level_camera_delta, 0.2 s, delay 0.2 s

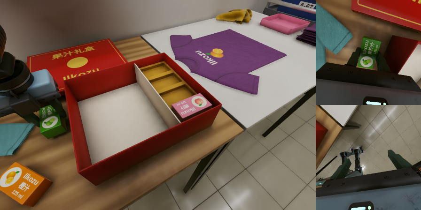R 365 97 92, 0 100 0, 100 0 -5, 110. L -277 300 222, -5 100 9, 86 0 51, 46. Base. Head 3 49. Camera 338, 0 75 66, 100 0 0

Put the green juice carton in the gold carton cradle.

R500500500 L499438497500500500496 B500500500
